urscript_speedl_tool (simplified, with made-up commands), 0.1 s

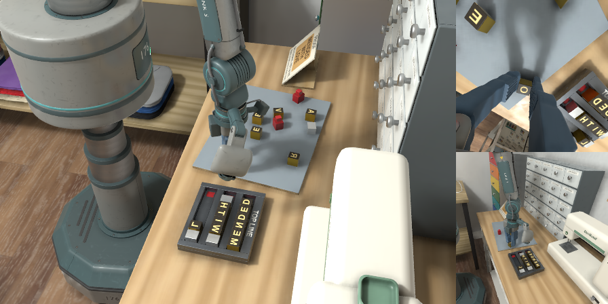R -8 791 772, 1 100 0, 17 0 -99, 23. Camera 1581, -2 70 71, 100 2 0

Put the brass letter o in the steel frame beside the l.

speedl(in_tool([0.003, 0.002, -0.056, 0.00, 0.00, 0.00]), a=5)
rq_move(255)
